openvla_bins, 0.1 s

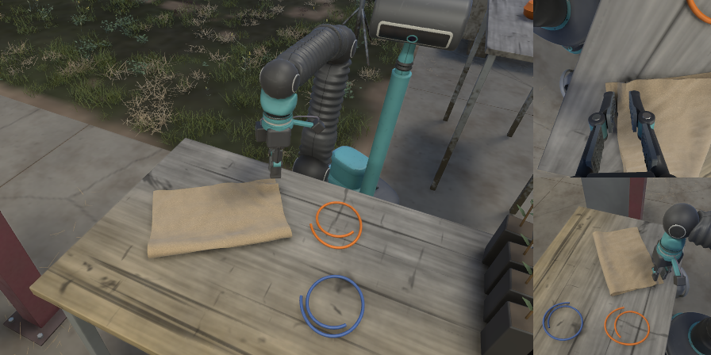R 20 -21 927, -3 76 64, 12 64 -76, 18. Camera 662, 3 -74 -67

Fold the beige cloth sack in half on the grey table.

127 132 134 128 128 128 36
